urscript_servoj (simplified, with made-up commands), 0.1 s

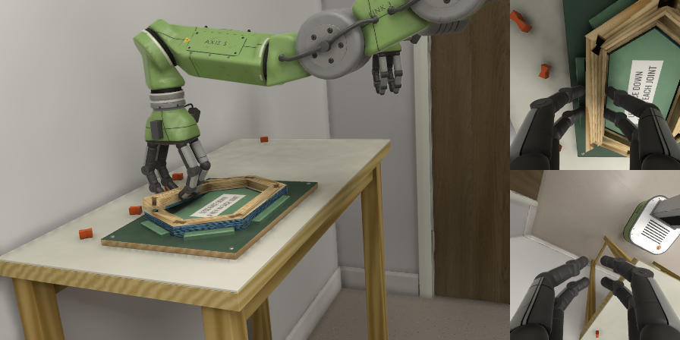R joints 55 -29 86 51 127 138 -46, 300 -510 111, 0 0 -100, -47 88 0, 17, tips 18 -17 147, 18 16 147, -18 16 146, -18 -17 147. L joints 0 -11 66 44 42 -123 42, 513 196 40, 0 1 -100, -100 2 0, 28, tips 18 22 147, 18 -22 146, -18 -22 147, -18 19 143. Torso joints 784. Base. Camera -62 1024 326, 44 -86 -25, -90 -43 -9
right: servoj([0.9566, -0.5041, 1.5036, 0.8871, 2.2218, 2.4130, -0.7958])
right: rq_move(221)
right: set_thumb([0.018, -0.017, 0.147])
right: set_index([0.018, 0.016, 0.147])
right: set_middle([-0.018, 0.016, 0.146])
right: set_ring([-0.018, -0.017, 0.147])
left: servoj([-0.0055, -0.1974, 1.1520, 0.7766, 0.7359, -2.1457, 0.7281])
left: rq_move(199)
left: set_thumb([0.018, 0.022, 0.147])
left: set_index([0.018, -0.022, 0.146])
left: set_middle([-0.018, -0.022, 0.147])
left: set_ring([-0.018, 0.019, 0.143])
set_torso([0.784])
set_base([0.000, 0.000, 0.0000])

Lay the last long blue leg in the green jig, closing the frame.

right: servoj([0.9540, -0.5034, 1.5052, 0.8856, 2.2193, 2.4152, -0.7950])
right: set_middle([-0.018, 0.017, 0.147])
left: servoj([0.0000, -0.1951, 1.1375, 0.7773, 0.7346, -2.1281, 0.7125])
left: rq_move(175)
left: set_thumb([0.018, 0.029, 0.147])
left: set_index([0.018, -0.028, 0.146])
left: set_middle([-0.018, -0.029, 0.147])
left: set_ring([-0.018, 0.031, 0.146])
set_base([0.000, 0.000, 0.0001])
